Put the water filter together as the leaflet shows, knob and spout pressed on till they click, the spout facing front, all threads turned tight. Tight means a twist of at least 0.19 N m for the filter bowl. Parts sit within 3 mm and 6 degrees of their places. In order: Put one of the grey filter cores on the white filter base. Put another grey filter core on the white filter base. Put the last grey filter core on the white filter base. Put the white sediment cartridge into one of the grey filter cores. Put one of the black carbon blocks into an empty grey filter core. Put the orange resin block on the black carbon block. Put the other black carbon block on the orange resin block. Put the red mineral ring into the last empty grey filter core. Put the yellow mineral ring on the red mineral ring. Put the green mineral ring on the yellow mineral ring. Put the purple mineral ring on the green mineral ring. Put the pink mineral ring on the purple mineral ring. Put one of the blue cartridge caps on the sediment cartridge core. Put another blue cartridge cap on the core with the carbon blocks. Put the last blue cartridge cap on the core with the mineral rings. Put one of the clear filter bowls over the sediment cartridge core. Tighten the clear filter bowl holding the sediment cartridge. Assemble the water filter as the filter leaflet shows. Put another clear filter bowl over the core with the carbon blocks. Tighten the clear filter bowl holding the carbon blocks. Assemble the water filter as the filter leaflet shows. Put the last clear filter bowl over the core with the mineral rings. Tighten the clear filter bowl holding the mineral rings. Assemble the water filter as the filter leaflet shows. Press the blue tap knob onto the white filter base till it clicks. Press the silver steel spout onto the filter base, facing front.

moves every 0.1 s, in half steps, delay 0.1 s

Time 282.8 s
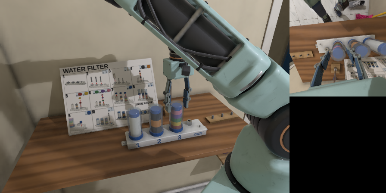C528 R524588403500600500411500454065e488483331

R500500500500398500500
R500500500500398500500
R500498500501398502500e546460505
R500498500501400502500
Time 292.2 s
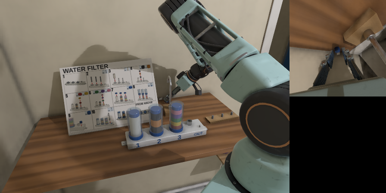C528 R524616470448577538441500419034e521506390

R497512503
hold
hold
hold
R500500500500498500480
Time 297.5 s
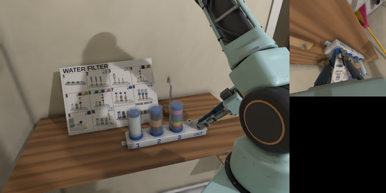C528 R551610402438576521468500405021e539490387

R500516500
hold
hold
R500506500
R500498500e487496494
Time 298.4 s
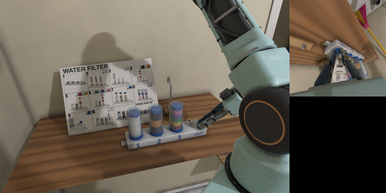C528 R551610402439577521468500405021e537490386

R502500499
hold
hold
hold
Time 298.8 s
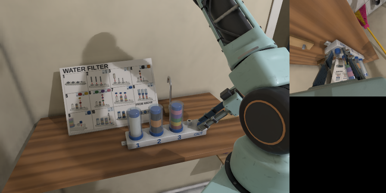C528 R552610402439577521468500405042e538490386

R496478501499498498488
R492454503498496494500
R486438507495490487500
R479434514494484477500e434440417
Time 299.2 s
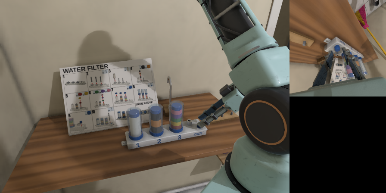C528 R551606403440578519469500405033e535485382

R475438520492480471500e428450411
R471446519494480470500e436464417
R471452521496480472500e441476425
R471458521496478472500
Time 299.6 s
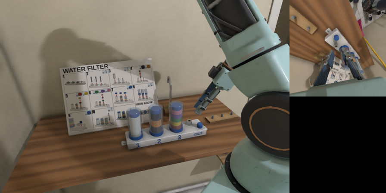C528 R545591407457590507484501401030e518473360

R470462523496478470500
R468464524498480471500
R468464524501480472500
R470466523501480472500
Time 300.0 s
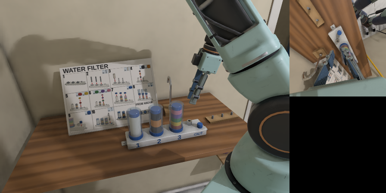C528 R540583411475597500498500400030e509473351

R469470526503480471500
R467470527503478471500
R465472527504478471500
R466472529504480471500
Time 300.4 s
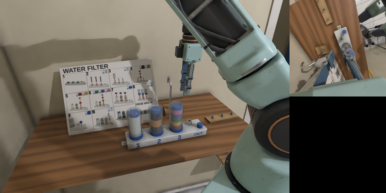C528 R532575418500600500516500401030e496478341

R462474531507480472500e450538473
R461474533509480471500
R460478536509480471500
R457480541510480473500
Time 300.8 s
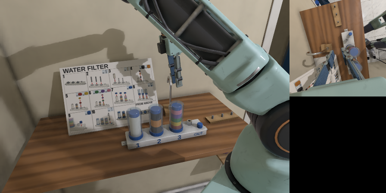C528 R524569424521597507531500405030e486486336

R453488547510480475500
R452494549511482477500
R462502541507488485500
R475508530504494494500
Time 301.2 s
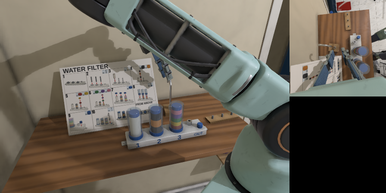C528 R513567434537591517544500410030e480495336

R489506517502498499500
hold
hold
hold
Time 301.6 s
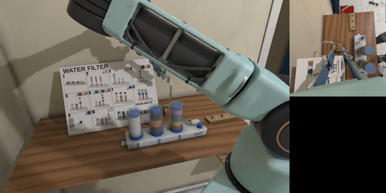C528 R511568437538591519545500411030e480496337

hold
hold
hold
R508516506
R517534511
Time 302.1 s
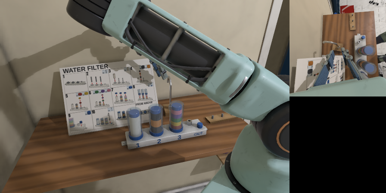C528 R511568437538591519545500411030e479497338

R524552515e493522517
R526562514e492526520
R528568513e494526524
R526564514e496524525
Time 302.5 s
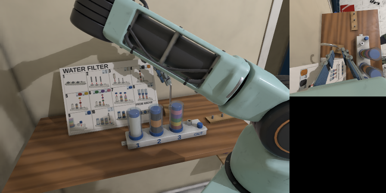C528 R516578440538591519545500411030e479501341

R523554511
R518542508
R513530506
R508522506
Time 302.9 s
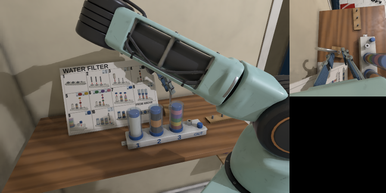C528 R521590442538591519545499411030e478505346

hold
hold
R500500500
R500500500
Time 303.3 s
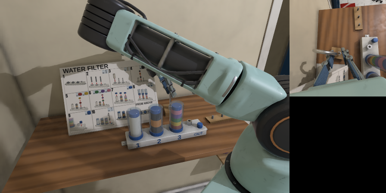C528 R522593443538591519545500411030e478506347

R500500500500500500470
hold
hold
hold
hold
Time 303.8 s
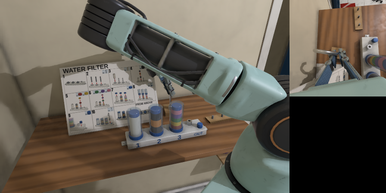C528 R522593443538591519545500411009e478506347

hold
hold
hold
R500478500
R499458498
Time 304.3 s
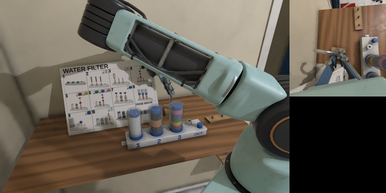C528 R522593443538591519545500411009e478505347

R492444496
R485440493
R477436489
R476438487e500484477
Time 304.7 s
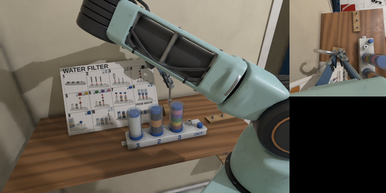C528 R521582442538591519545500411009e480501344

R476440487
R478444487500498500500
R493456481500488500500
R509472478500478500500
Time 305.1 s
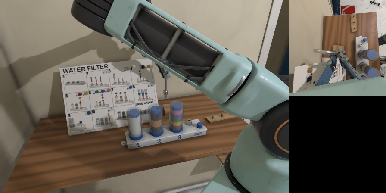C528 R515568439537591520547500412009e481494337

R515488478500470500500
R513496483500466500500
R512498487499464498500
R510498488499462498500
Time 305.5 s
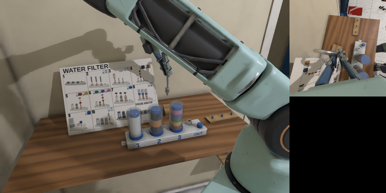C528 R518565435532591527564501423009e484487330

R510498488500462500500e535456473
R510498486500462500500
R510500488500462500500
R509500488500464500500
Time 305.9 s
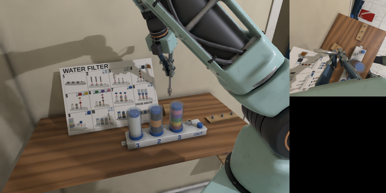C528 R520565432522590536585500447009e495474323

R509500488498464501500
R510500488498464501500
R509500490500462500500
R509500490500462500500
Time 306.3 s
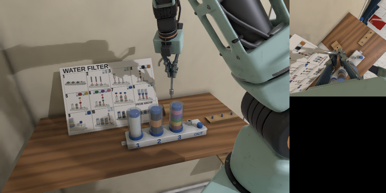C528 R522565430511591541596500473009e510464322

R509500488500464500500
R509500488500464500500
R509502488500462500500
R509502490500462500500
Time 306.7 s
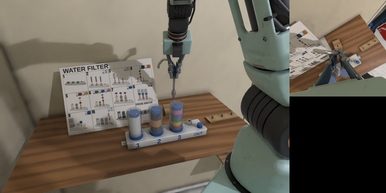C528 R524565427499591542600500502009e527456322

R509500490500462500500
R507500489498462501500
R507502489498464501500
R509502490500464500500
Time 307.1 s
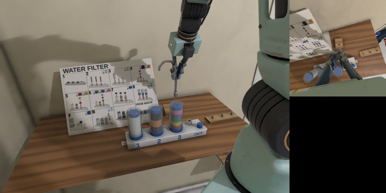C528 R526565425489591541596500527009e540453324

R509502490501462502500
R507502489501462502500
R507502489500462500500
R507504489499462498500
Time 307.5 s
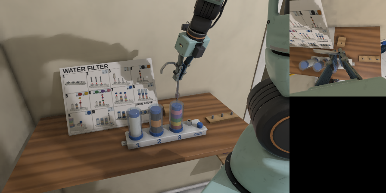C528 R528566423476590535583501555009e546453326

R507504489500462500500
R509504490500462500500
R509504490500462500500
R507504489500462500500
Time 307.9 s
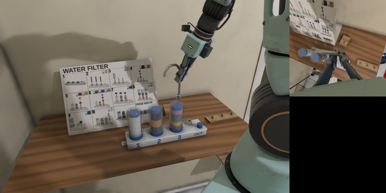C528 R529567421468591528567500574009e545453329

R509504488500462500500
R509504488500462500500
R509506490500462500500e477512531
R507506491500462500500
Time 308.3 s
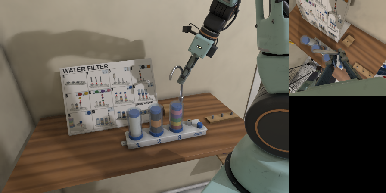C528 R531568418461591518543500590009e541455335

R509508488500462500500
R509508488500462500500
R509508490500462500500
R509508490500462500500
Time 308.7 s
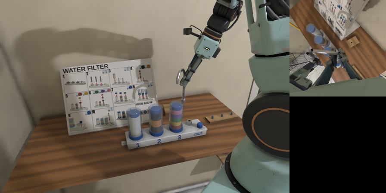C528 R533569416458590506515500599009e538458342

R509510488500464500500
R509510488500464500500
R507512491500462500500
R507514491500462500500
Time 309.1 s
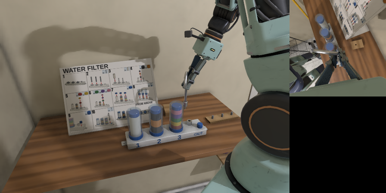C528 R535571413458590493483500599009e536461351

R507514491500462500500e487516530
R507516491500462500500
R504518494500464500500
R504520494500468500500
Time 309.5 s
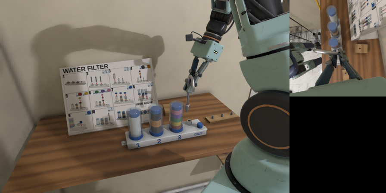C528 R536575411462590481456500590009e534465357

R505520496502476499500
R503520497502486499500
R502512499
hold
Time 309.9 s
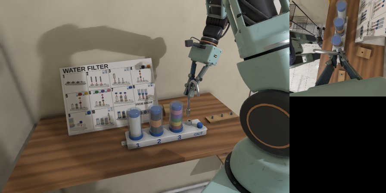C528 R537579411465591476442500582009e534467360

R500500500500500500500
hold
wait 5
R505502496
R510506492500498500500
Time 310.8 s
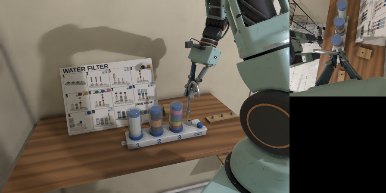C528 R537579411465591476442500582009e534467360

R510510492
R505512496
R502514499
R500516500
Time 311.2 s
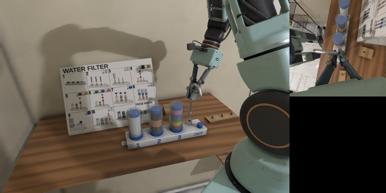C528 R539582409465591475442500581009e534468361

R500516500
R500518500
R500520500
R500520500e490512512
